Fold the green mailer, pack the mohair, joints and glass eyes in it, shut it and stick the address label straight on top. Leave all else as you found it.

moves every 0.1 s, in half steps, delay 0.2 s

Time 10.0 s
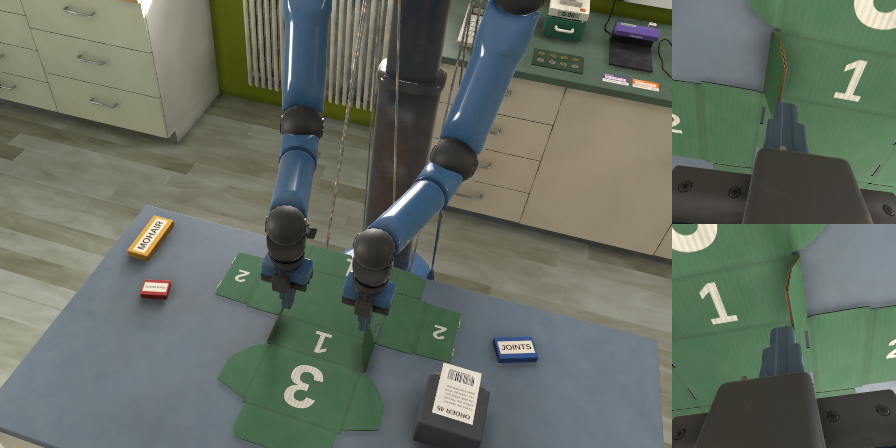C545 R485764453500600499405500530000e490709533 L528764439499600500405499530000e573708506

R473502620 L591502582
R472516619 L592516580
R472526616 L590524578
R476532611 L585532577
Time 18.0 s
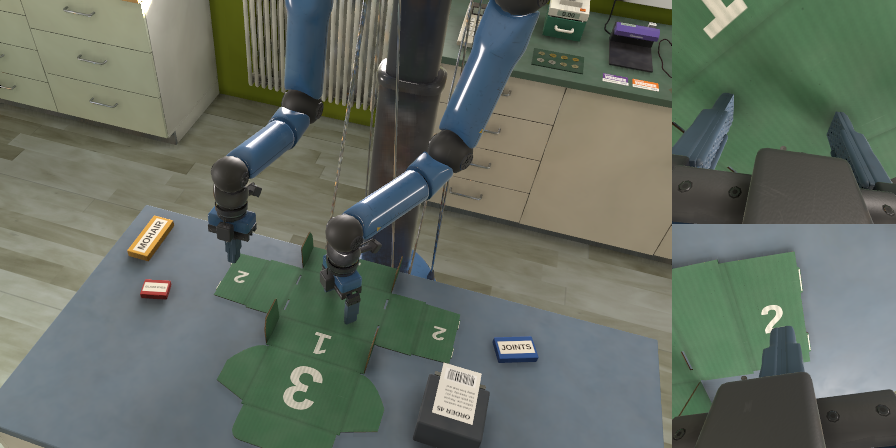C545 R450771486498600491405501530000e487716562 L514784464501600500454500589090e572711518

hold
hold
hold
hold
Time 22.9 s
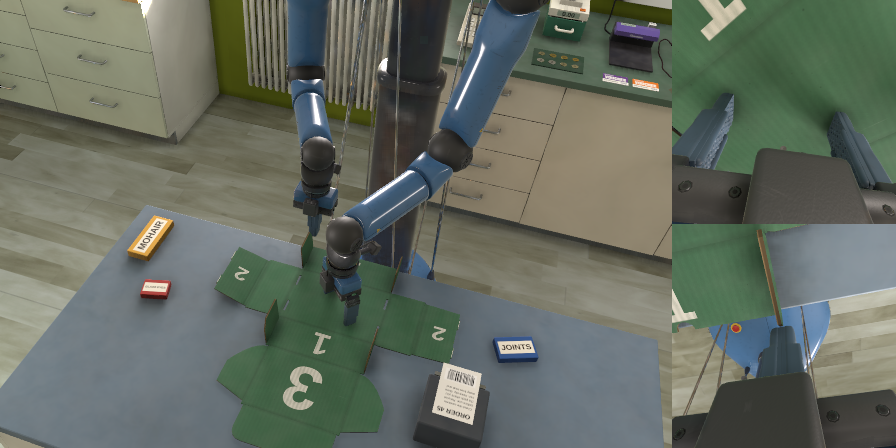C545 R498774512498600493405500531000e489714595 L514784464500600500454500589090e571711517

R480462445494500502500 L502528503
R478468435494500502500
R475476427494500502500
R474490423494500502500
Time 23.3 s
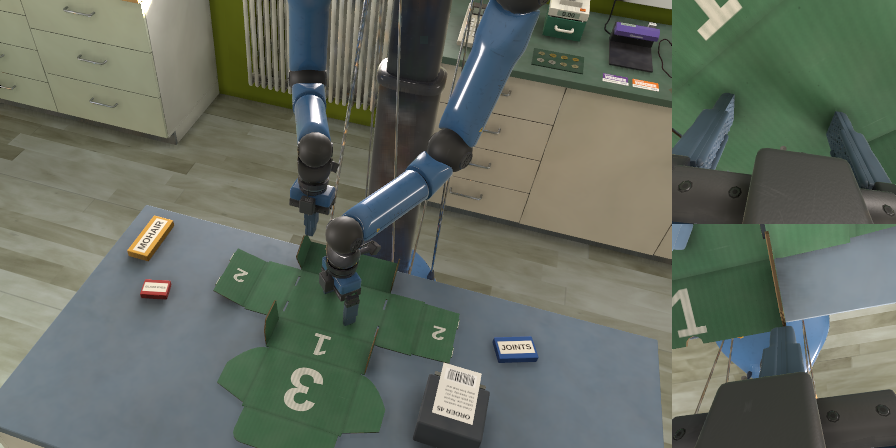C545 R495767506497599490405500531000e490715590 L514784464500600500454500589089e571711517

R473500421
R474508423497500502500
R475512427494500502500
R479516436
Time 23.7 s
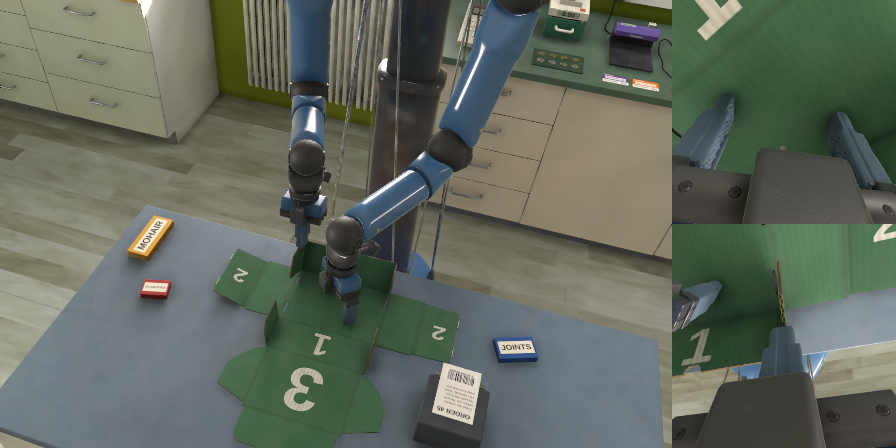C545 R491763491496599487405500531000e492717577 L514784464500600500454500589089e571711517

R482518447
R489512468498500501500
R492504481
R485482459
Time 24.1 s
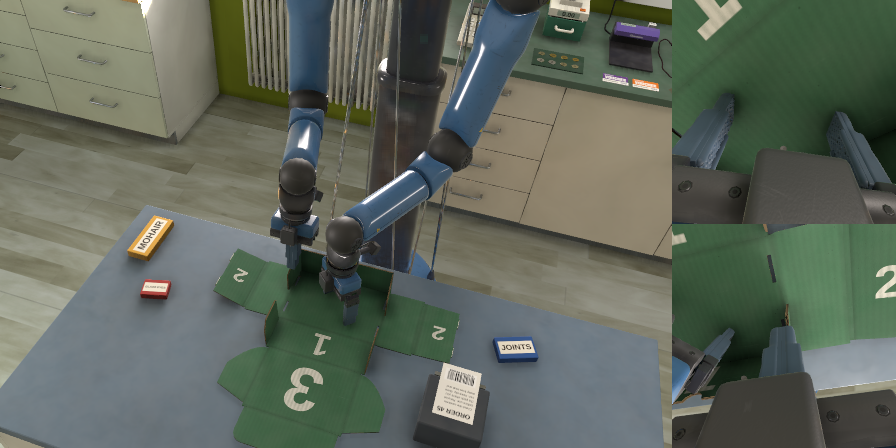C545 R487765479495599484405500531000e492717565 L514784464500600500454500589089e571711517

R476460429502500499500
R468466407
R465486397504500499500
R466500394
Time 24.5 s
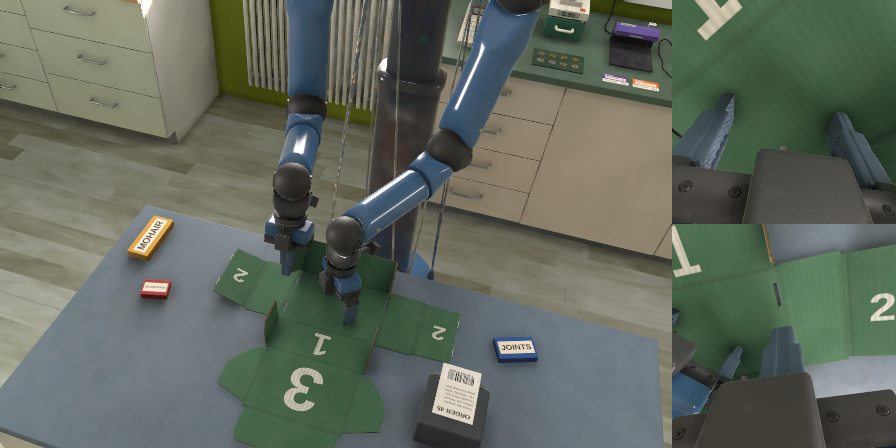C545 R483761469495599484405500531000e491716556 L514784464500600500454500589089e571711517

R466506394502500499500
R467522398502500499500
R468542407
R479580439
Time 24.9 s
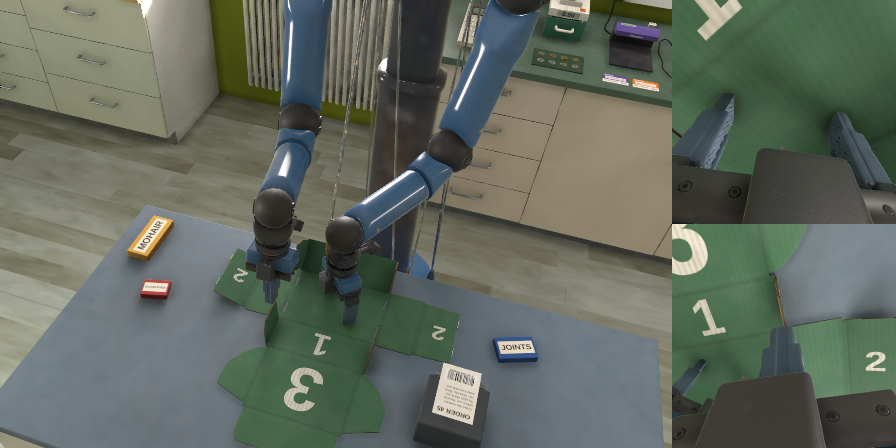C545 R476759447496599486405500531000e488708533 L514784464500600500454500589089e571711517

R491602474
R501570502
R505518514496502501500
R507488520494500502500
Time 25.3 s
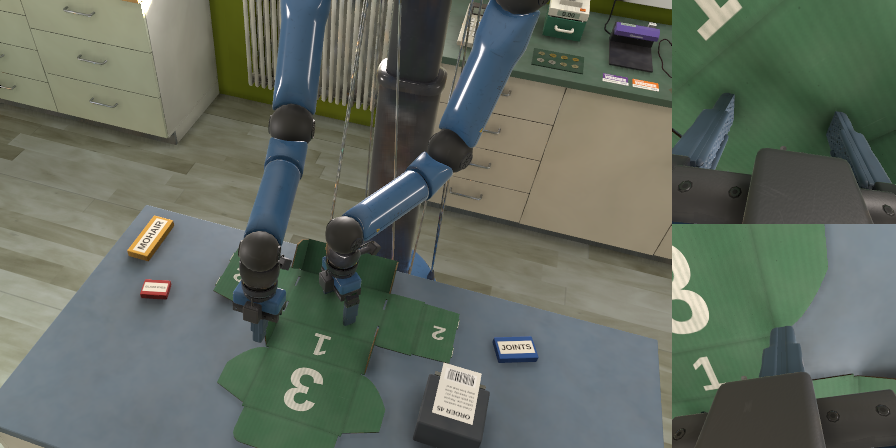C545 R472774434496599488405500531000e485699518 L514784464500600500454500589089e571711517

R506474523492500503500
R508470529490500503500
R511472536490500503500
R514476544492500503500
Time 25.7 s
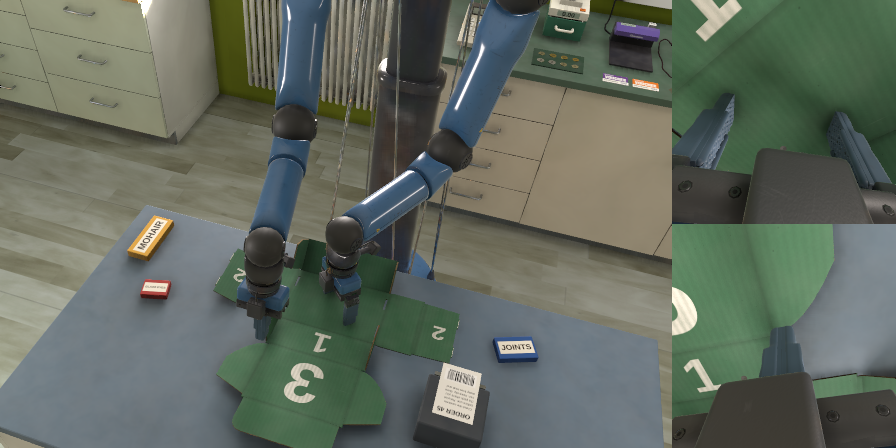C545 R473772437494598482405500531000e486704525 L514784464500600500454500589089e571711517

R516482550492500503500
R517492554491500504500
R516498557491500504500
R516506553492500503500
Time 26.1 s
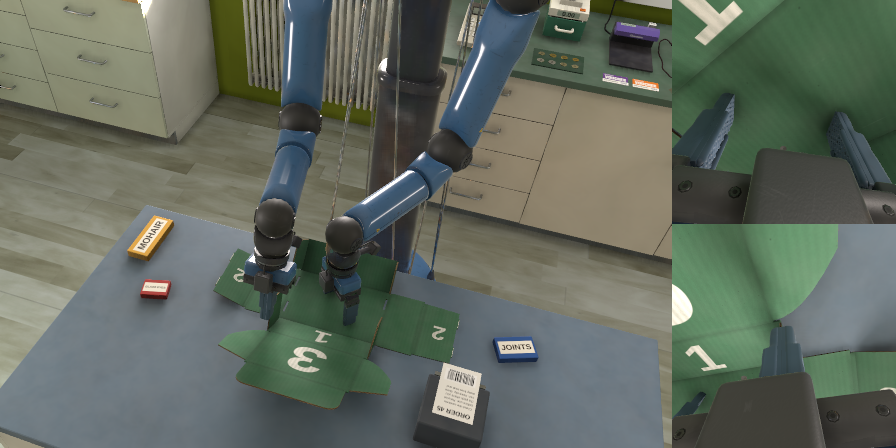C545 R475764444491596472405500531000e489711540 L514784464500600500454500589089e571711517

R514512547494500502500
R512518541494500502500
R510520535494500502500
R507522527497498502500
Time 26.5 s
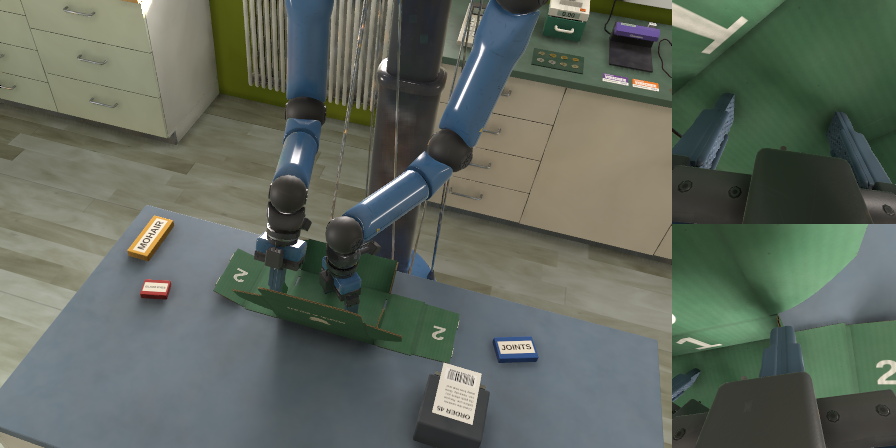C545 R479762455488592463405500531000e491715555 L514784464500600500454500589089e571711517

R504520516498498501500
R501516509500500500500
hold
hold
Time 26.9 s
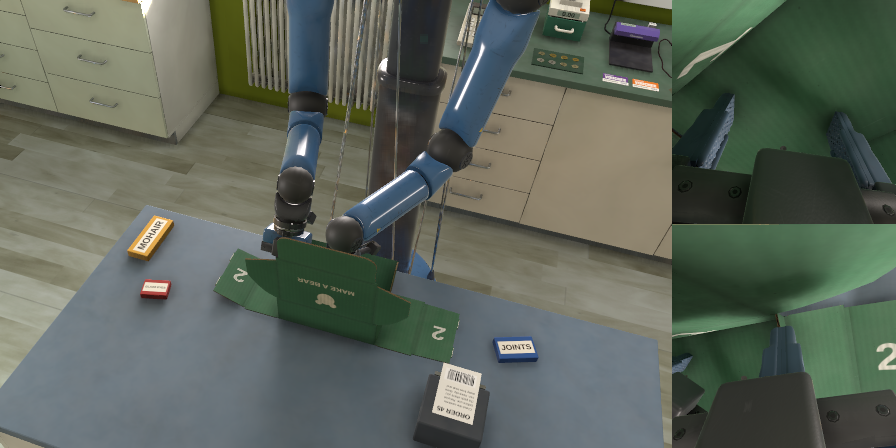C545 R481764461487590459405500531000e492717564 L514784464500600500454500589089e571711517

L506480498500498500484
L512434496
R499512498 L526404501500512500500
L545404515499526498500
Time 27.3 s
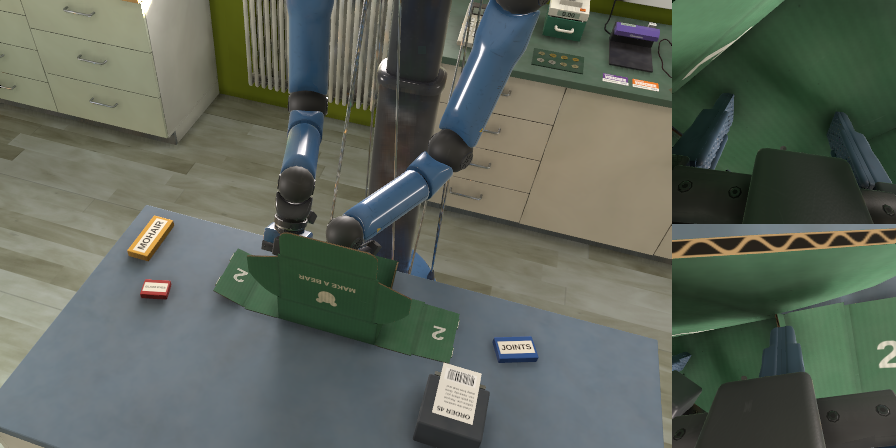C545 R481764461487590459405500531000e492717565 L514782465500600500454500589090e572712518

L560418528499540498500
L568436537502552499500
L574464538502558499500
L576490534502560499500
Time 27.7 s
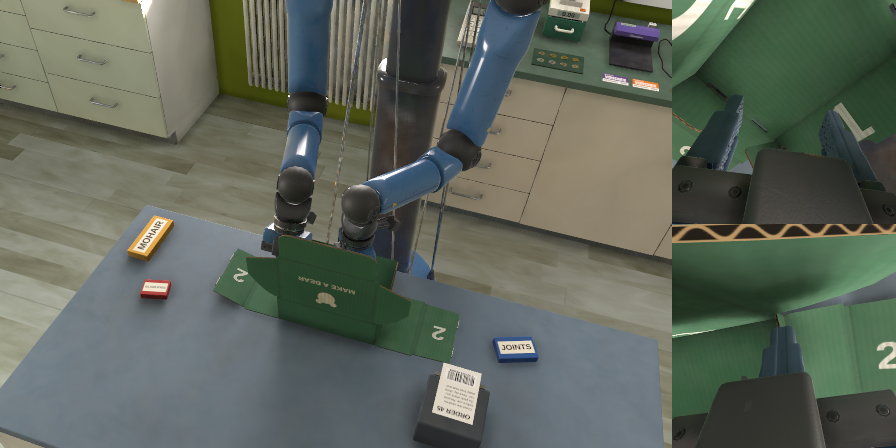C545 R481764461487590459405500531000e492717565 L523762467500600499471501596073e579714523

L581510533502560499500
L577524531502554499500
L549542524499532498500
L517550513499510498500
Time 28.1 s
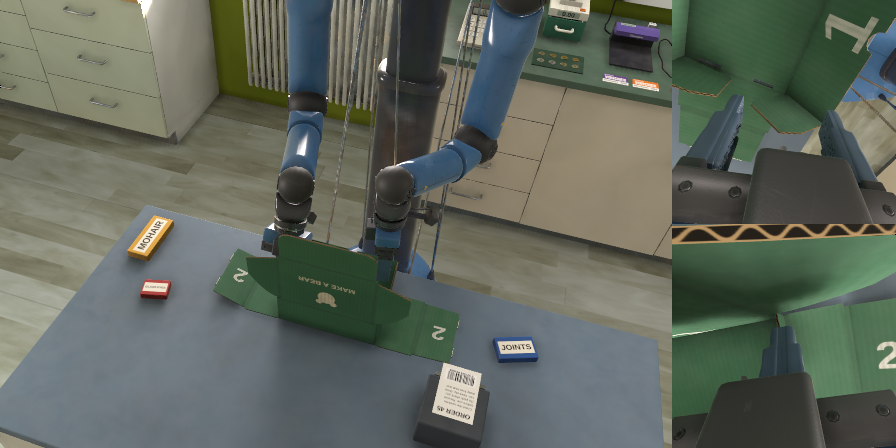C545 R481764461487590459405500531000e492717565 L539758475500600500515500599073e590717534

L497526485
L486498460
L482488444
L482486444
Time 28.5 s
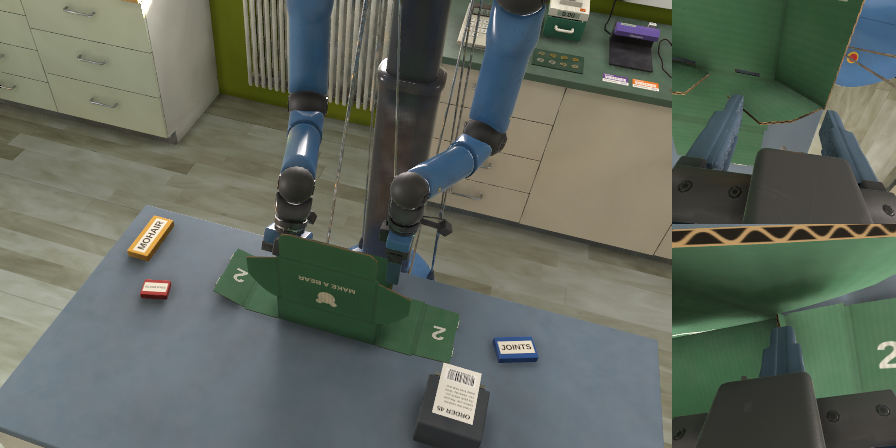C545 R481764461487590459405500531000e492717565 L545765477500600499529501596073e595717539

L483494446
L483502446
L484510450500500500500
L487514458500500500497
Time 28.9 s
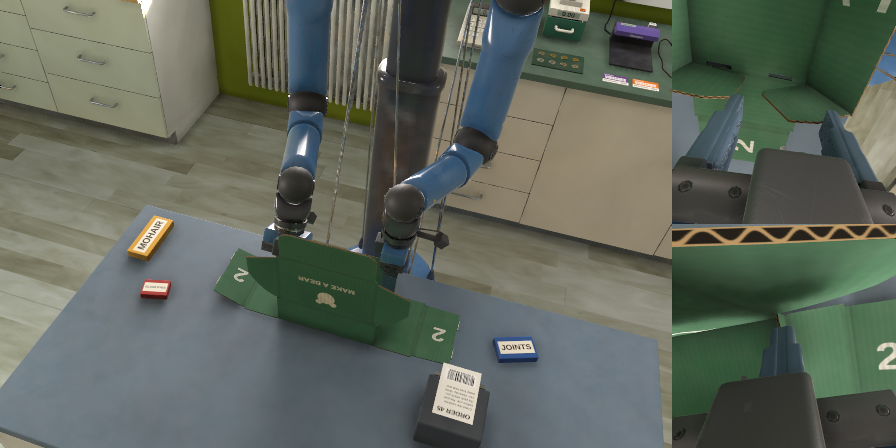C545 R481764461487590459405500531000e492717565 L542763466500600500529500596073e588716529

L491516474
L496516488498500501487
L498522494
R498510504 L500526497
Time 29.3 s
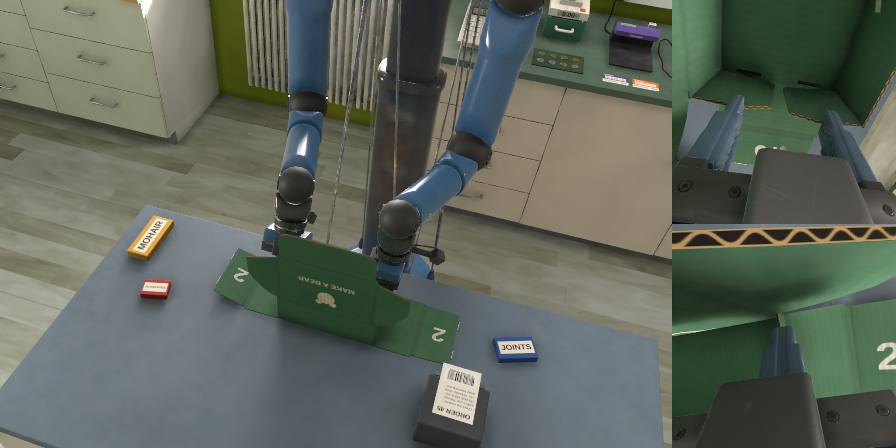C545 R481764461487590459405500531000e492717565 L539765457501600501529499596070e583715522

R492494537506498498500 L500526500
R481480570514498495500
R451480565520498493500 L500526500
R421492551529498492500
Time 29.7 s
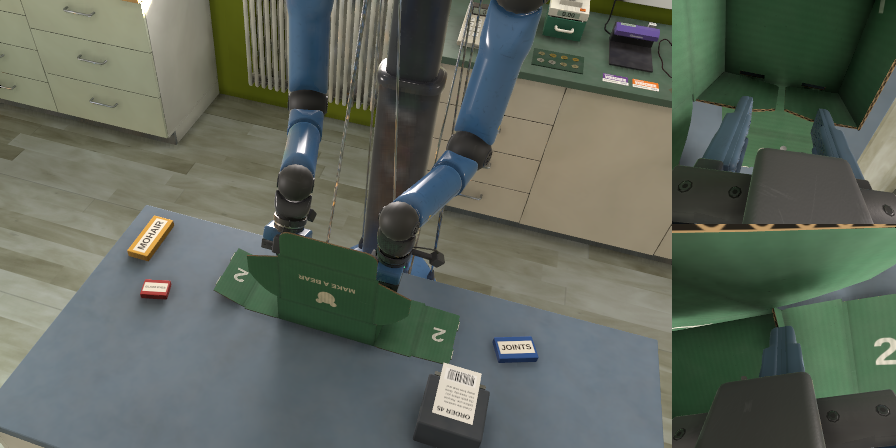C545 R481763465488591460405500530000e492717567 L539766457500600499529501596057e583715522

R406502540532500489500
R403510533531500488500
R406526530526498481500
R411540527520498473500
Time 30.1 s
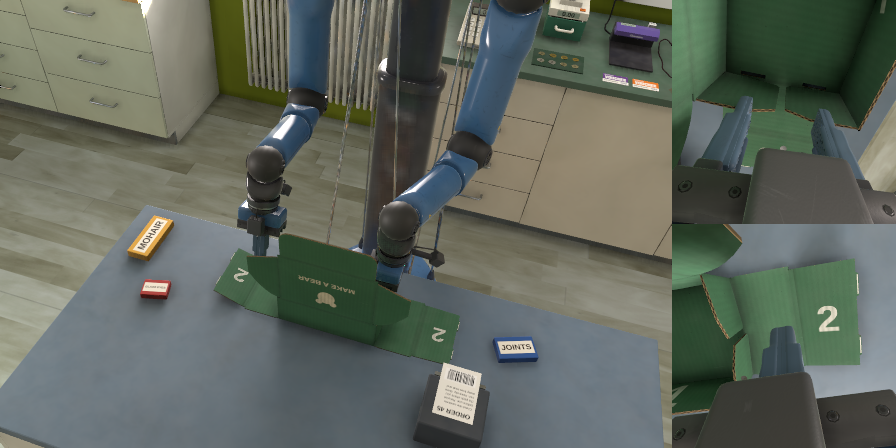C545 R466760478494597477404501530000e491717567 L539766457500600499529501596057e584715522

R420552523513498466500
R433556516507498465500
R460536509504500478500
R486512500
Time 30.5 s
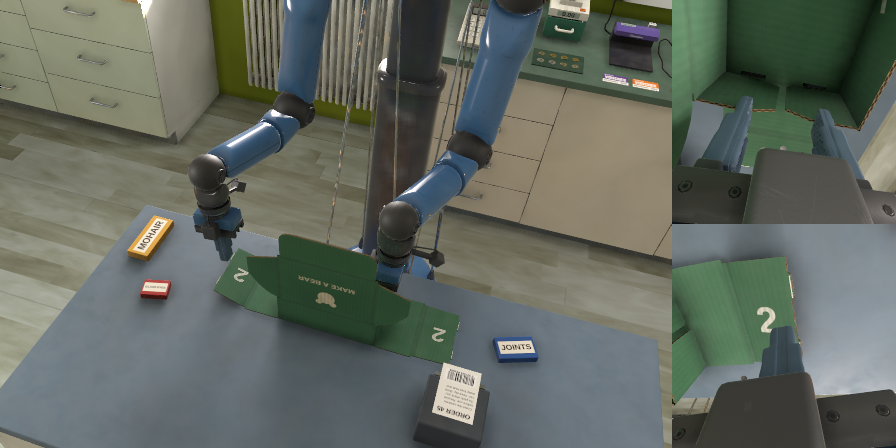C545 R447768485514599491405516529000e482715556 L539766457500600498529502596057e584715523

hold
hold
hold
hold
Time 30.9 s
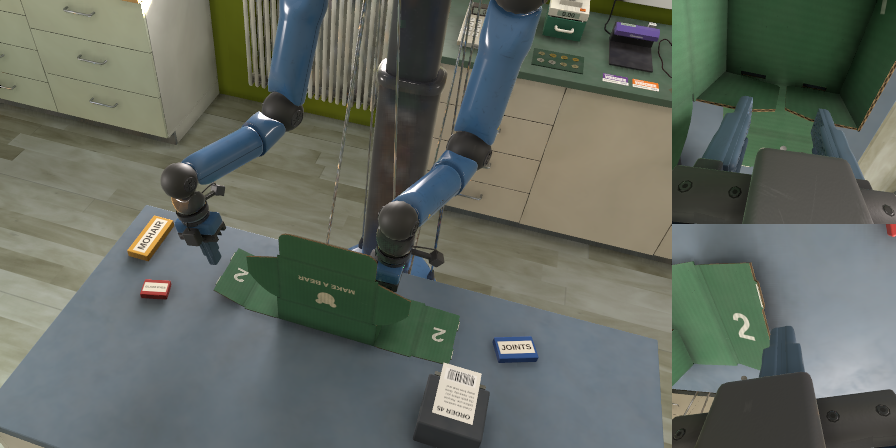C545 R442772487524597492408525529000e477714553 L539766457500600498529502596057e584715523

R501504494
hold
hold
hold
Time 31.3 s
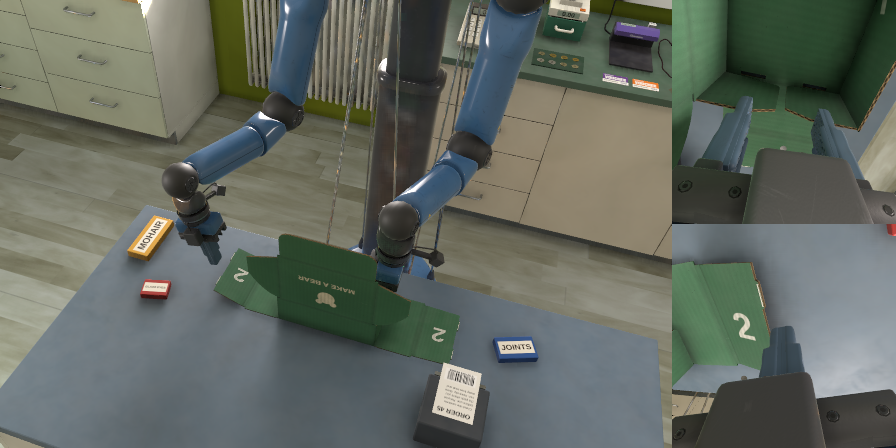C545 R442773486523597493407524529000e478714553 L539766457500600498529502596057e584715523

R505540497499500491500
R511572495497502485500
R513558493
R513522491498500494500
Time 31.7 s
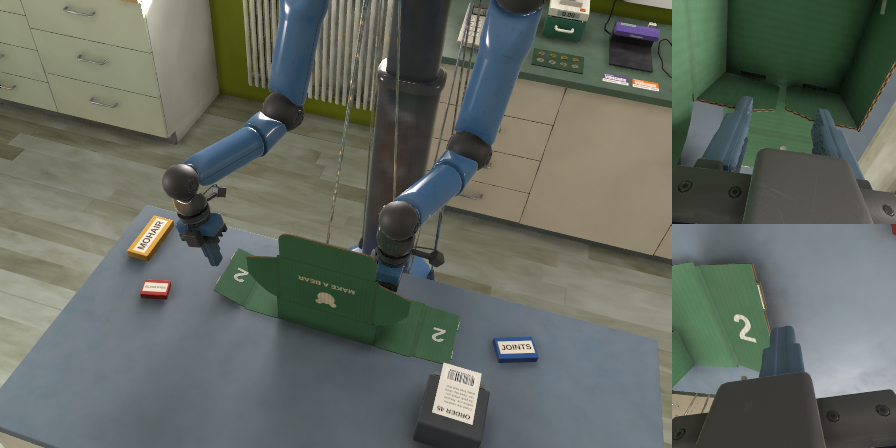C545 R443776486525596492408527529000e477714553 L539766457500600498529502596057e584715523

R516492491493500483500
R516470491489502471500
R523454488489502474500
R533446484491502487510
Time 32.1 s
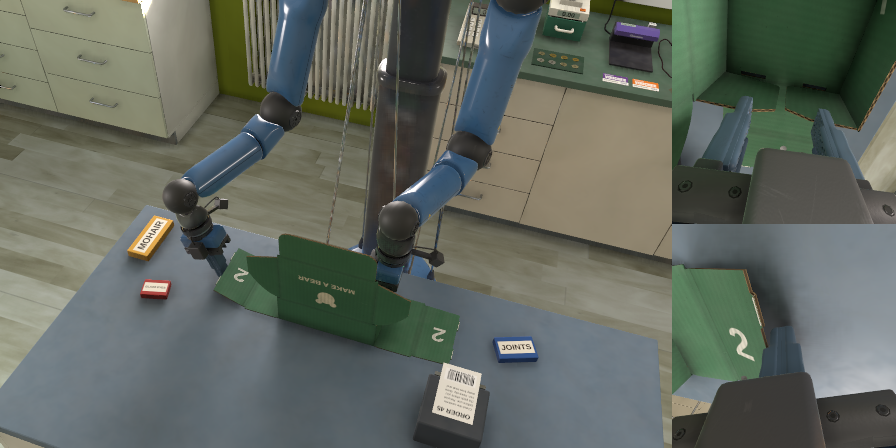C545 R446782486535593489411537528000e476713552 L539766457500600498529502596057e584715523

R549434479494504509509
R561424476498506528532
R570426474501506539500
R572436473500504542540
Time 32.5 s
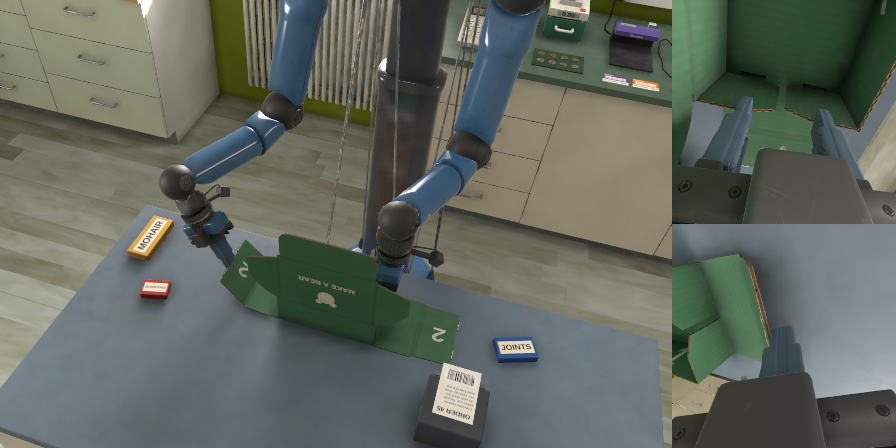C545 R453769483542589481415546527000e479715556 L539766457500600498529502596057e584715523

R575452471502502540540
R577468470502502538540
R578490468504500529540
R580514467508500521532
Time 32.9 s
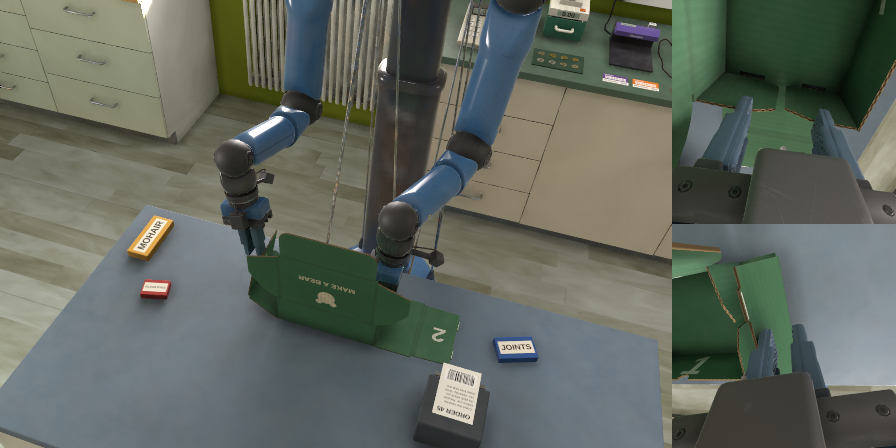C545 R469755478512597480406518530024e488716562 L539766457500600499529501596057e583715522

R572542470508500511500
R557562474507500503495
R534568478502500499500
R510562480494500499478
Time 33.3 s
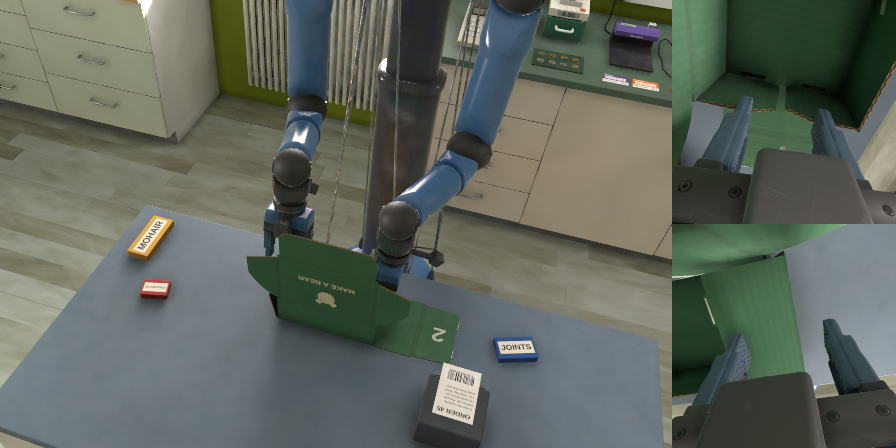C545 R486757473495599484405500531070e491716559 L539766457500600499529501596057e584715522

R496556484481500504500
R487552485470500509475
R483552487465500510500
R487556485466498507490
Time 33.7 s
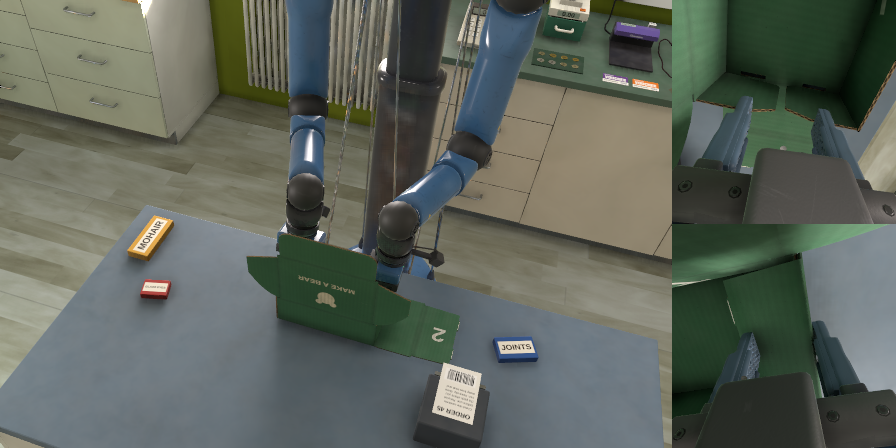C545 R490768470494598482405500531051e492716561 L539766457500600499529502596057e584715523

R481540487473500507487
R477526495480500507481
R484518494 L504526499
R491514494
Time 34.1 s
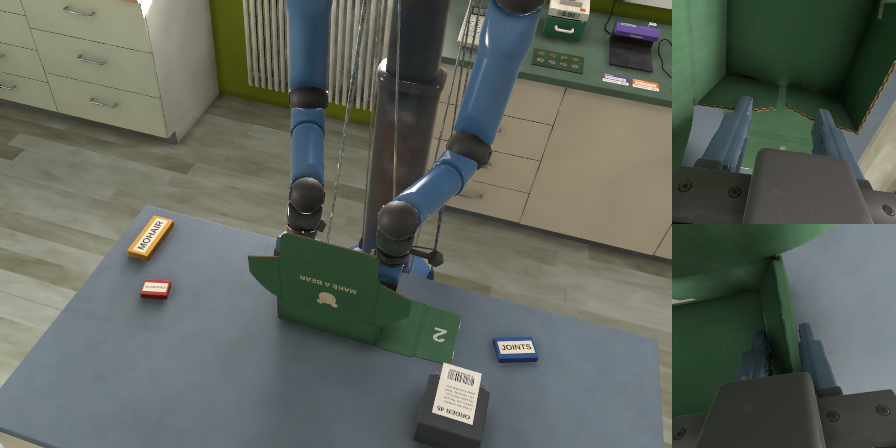C545 R486777468487589457405501531024e492717572 L538766457499600499529501596058e583715522

R492520496
R492524496
R492530496501500502500
R492534496
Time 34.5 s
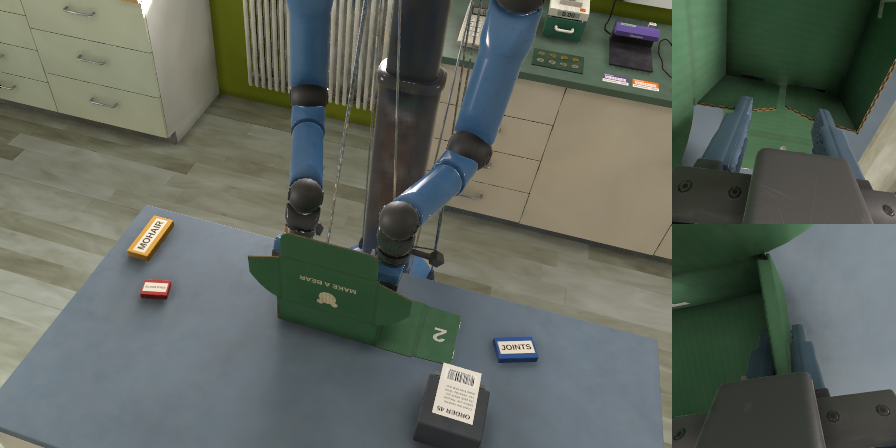C545 R485779468486587452405501530016e492717574 L538766457499600499529502596057e584715522

R492538496500500500500
R494538495
R492536496
R492536496
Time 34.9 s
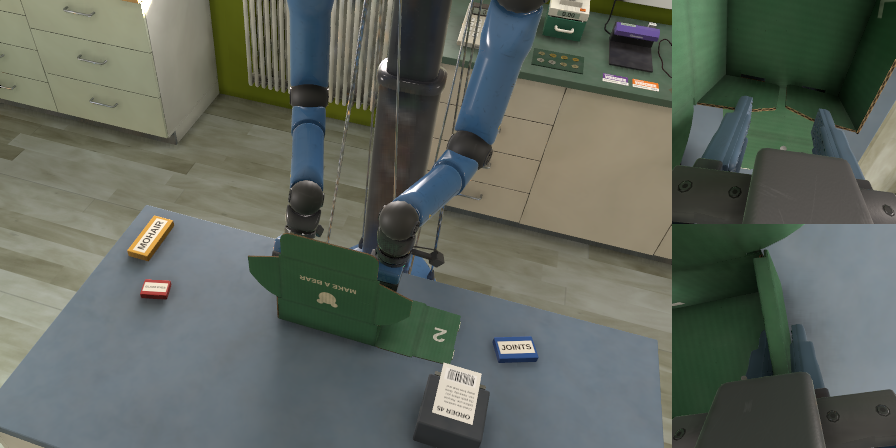C545 R485780468485587453405500531016e492717573 L538766457499600499529502596058e583714522

hold
hold
R494514495497498502506
R493496493497498502505
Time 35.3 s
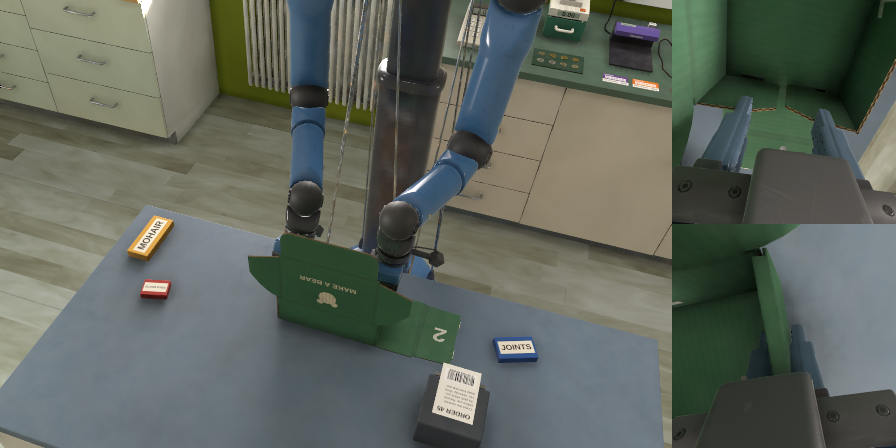C545 R485780468485588454405501531015e492717573 L538766457499600499529502596058e583715522

R493494493
R494500495494500502491
R495504496
R495506496
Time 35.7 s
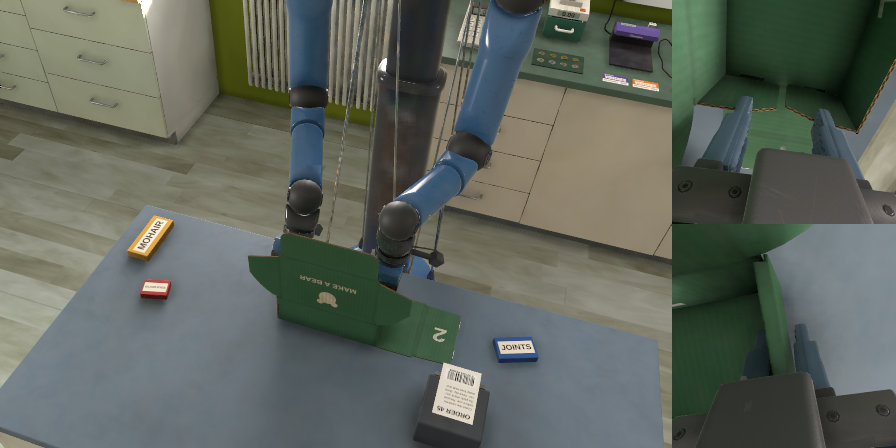C545 R484779468485587454405500531015e492717573 L538766457499600499529501596057e584715523

R493514497
R494520499
R494526499
R494532499
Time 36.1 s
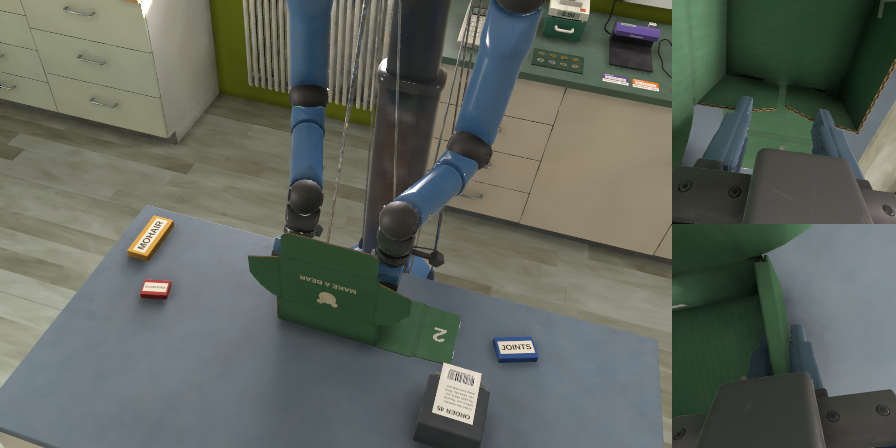C545 R484779467485586452405500531014e492717574 L538766457499600499529501596057e584715522

R494534499
R494536499
R493536497
hold
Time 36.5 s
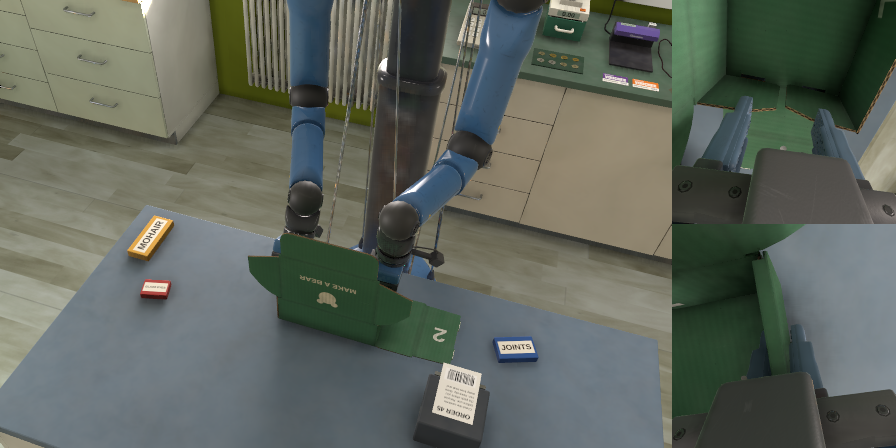C545 R484780467485587453405501531014e492717573 L538766457499600499529502596057e583714522

hold
hold
R492526496497500502493 L502502499
R494522495 L506480498503494498460
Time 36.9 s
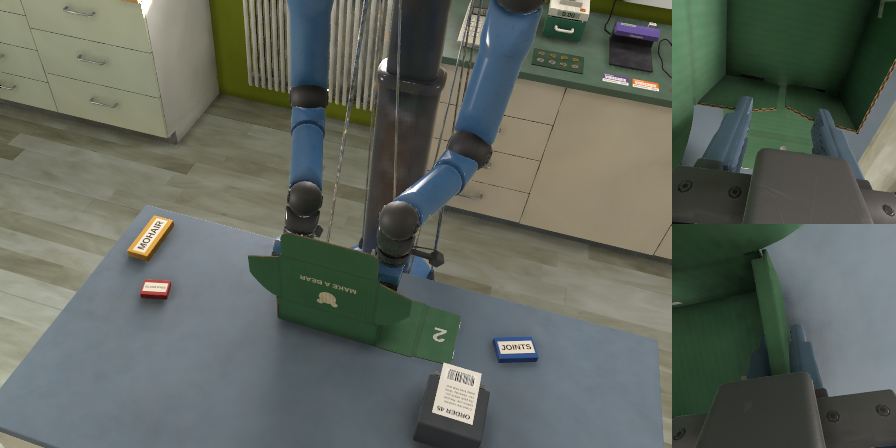C545 R485780468486588454405500531014e492717572 L538766457499600499529502596057e583715522

R494520495 L525466487502464499460
L546466479500432500460
R494520495494500502500 L565484473500416500460
L575500471500414500460
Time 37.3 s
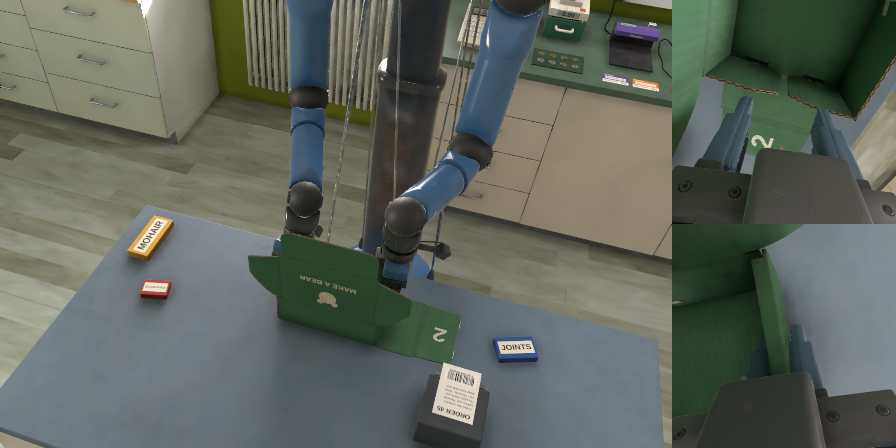C545 R485780468486588455405500531014e492717573 L543760455500600500511500599049e584715522

L579510470502414499473
L581518469502414499500
L584532469500414500500
L584548469499416498500
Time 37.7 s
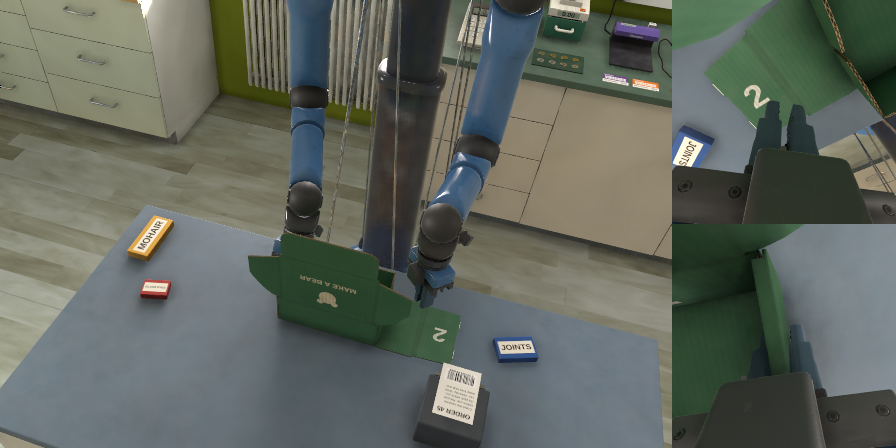C545 R485780468486588455405500531013e492717573 L560760450500600500448500585003e588715523

L582566471500424497500
L573572472502436499500
L543550481500462500500
L511518492499486498500
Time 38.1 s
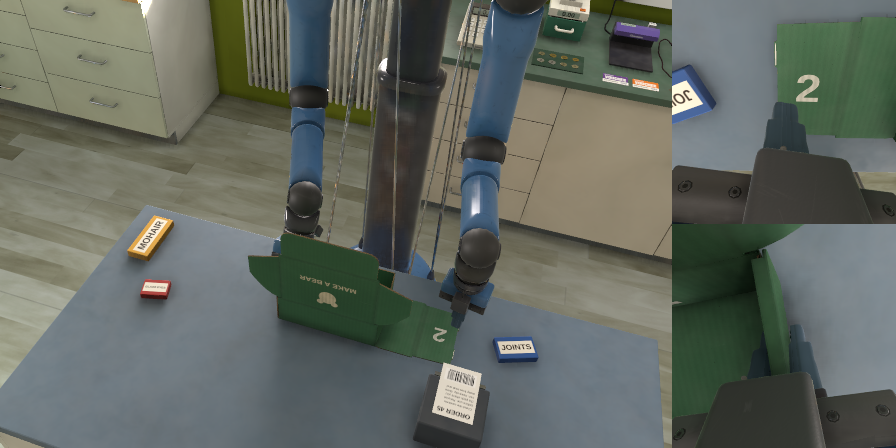C545 R485780468486588455405500531013e492717573 L576769445500600500411500546000e591715523

hold
hold
hold
hold
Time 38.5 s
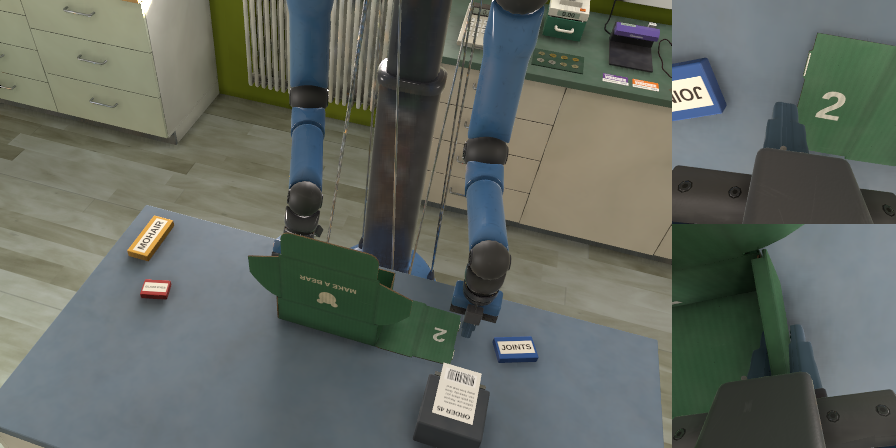C545 R485780468486588455405500531013e492717573 L582775443500600500404500530000e592715522

L498504494
L496506491
hold
L497504495
hold
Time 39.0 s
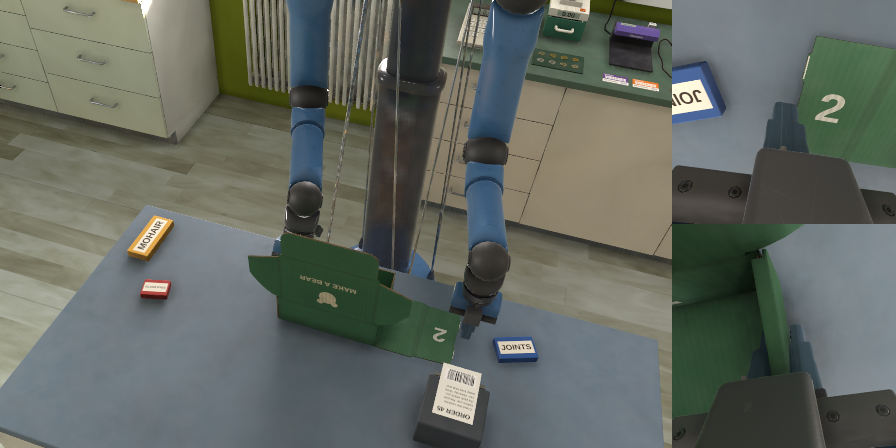C545 R485780468486588455405500531013e492717573 L582776442500600500405500530000e592715521

hold
L498506497
L499526498
L499546498
L499544498
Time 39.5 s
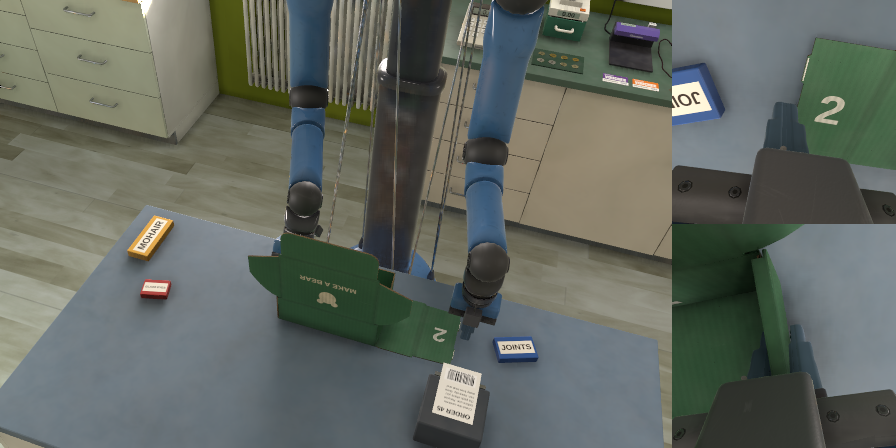C545 R485780468486588455405500531013e492717573 L581777442500600500405500530000e592715521

L496528498
L487514499
L480504502
L482502503
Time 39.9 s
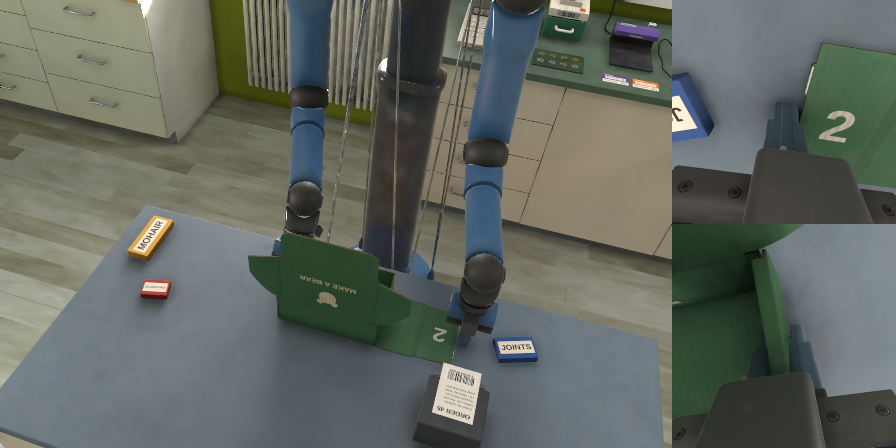C545 R485780468486588455405500531013e492717573 L581784443500600500405500530000e592715520

L490498500
L490486500
L488476501
L482470503
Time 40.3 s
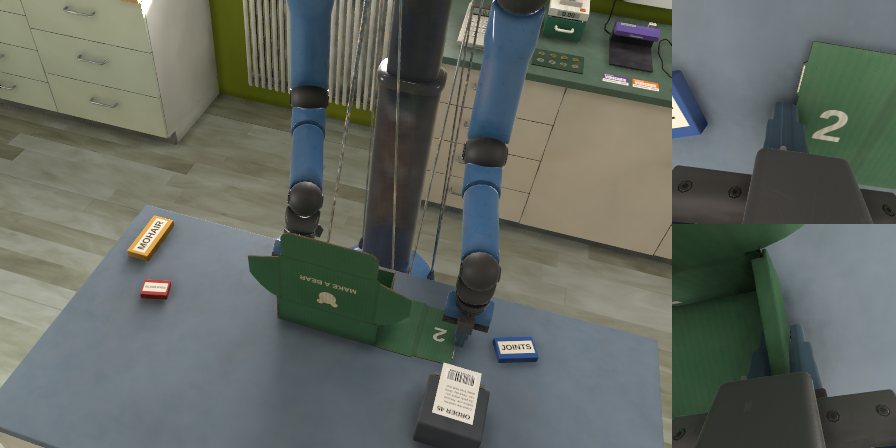C545 R485780468485588455405500531013e492717573 L580784443501600500405501530000e592715521

L479466505
L475464506
L470466507
L464470508
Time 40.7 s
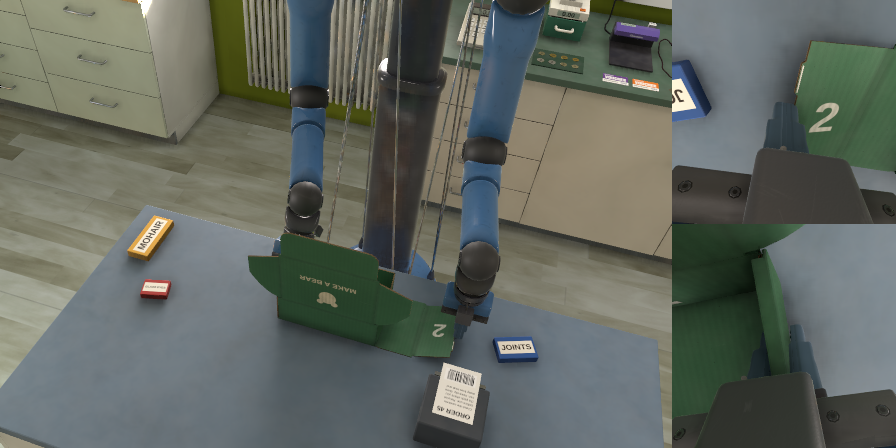C545 R485780468485588455405500531013e492717573 L578776444501600499405501530000e592715522

L460476509503500508500
L461486508507500530500
L466492507510500552510
L469484505507498554509
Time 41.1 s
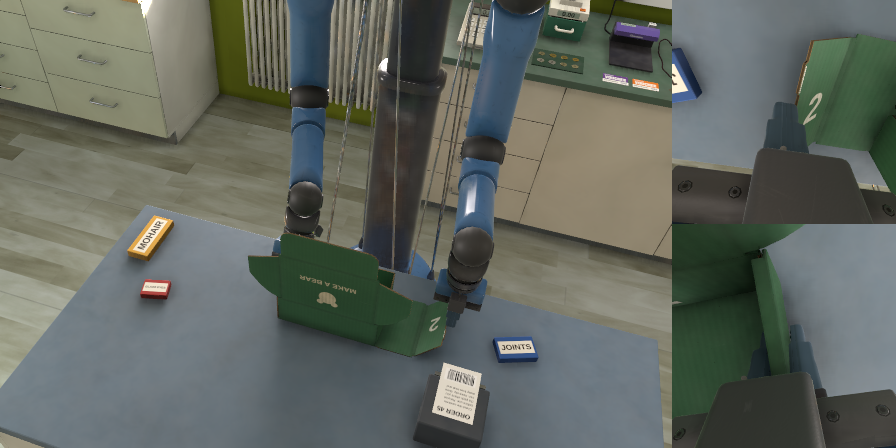C545 R485780468485588455405500531013e492717573 L572769446497600500405497530000e591715522

L467468506500496542532
L452450512488496511500
L436442517480498480540
L424450520479498468540
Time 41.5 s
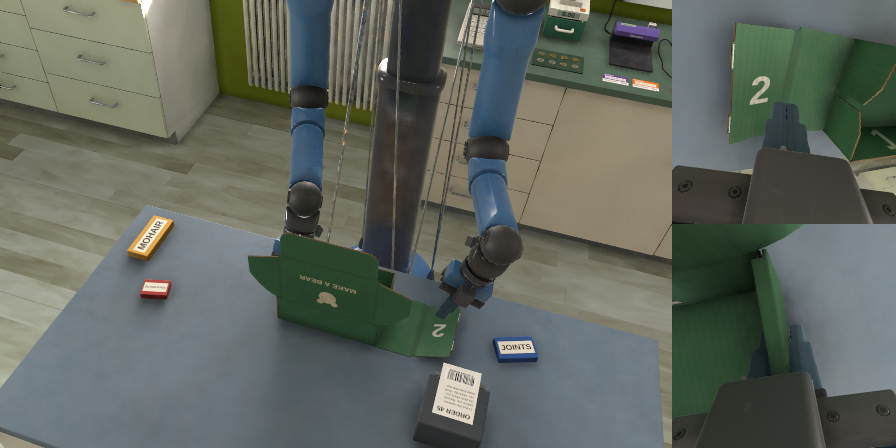C545 R484780468486588455405500531013e492717573 L566764447466594503410467528000e593716524

L419466521481498470540
L418490519486500473533
L420514518492500479500
L427542518501500487500
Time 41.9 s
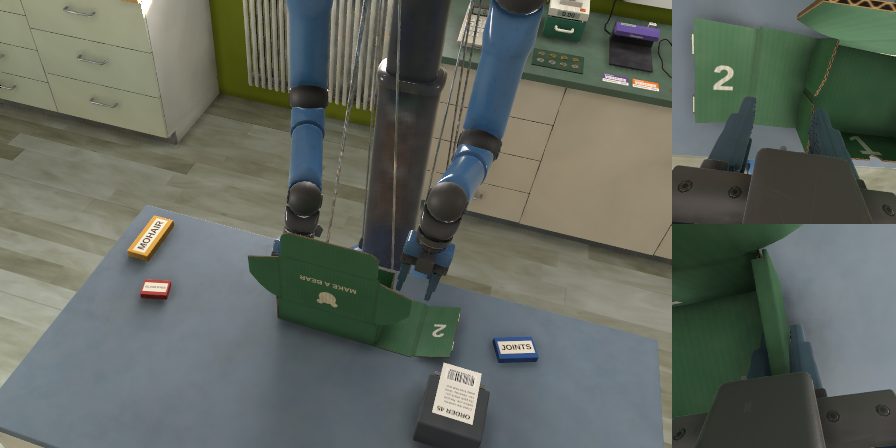C545 R484780468486588455405500531013e492717573 L549753453487598486405492530058e591716530

L437562515505500494492
L458566503502500499500
L477560492495500503478
L492554486483500507500
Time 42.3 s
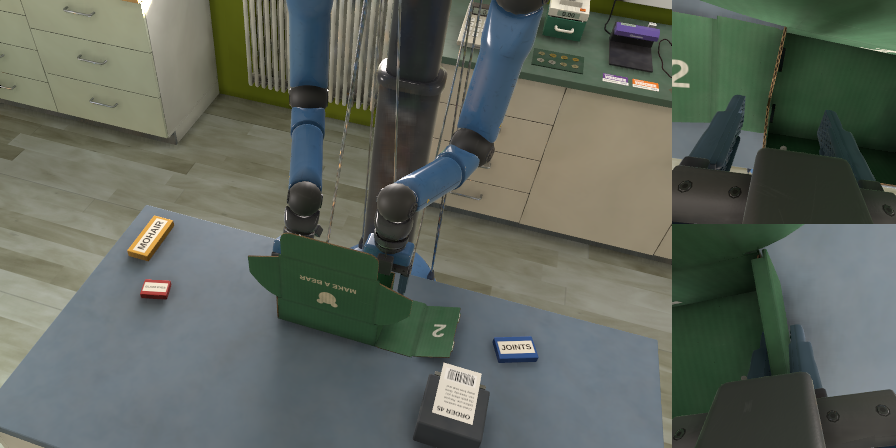C545 R484780468486588455405500531013e492717573 L535763457496599485405501530070e586716527

L502550482471500511462
L509544479465500513500
L513538476467500512474
L518534480473500510500
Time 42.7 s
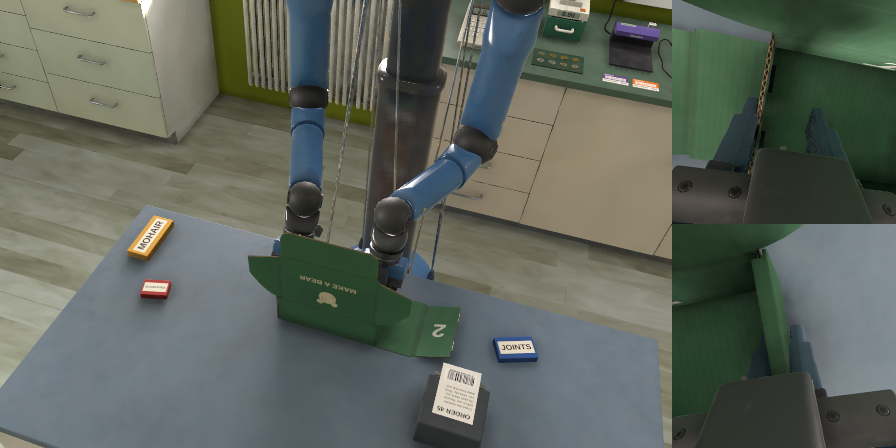C545 R484780468486588455405500531013e492717573 L533774454491595470405500530039e589716531

L520536480480502507492
L511512485
L504504495
L499508498
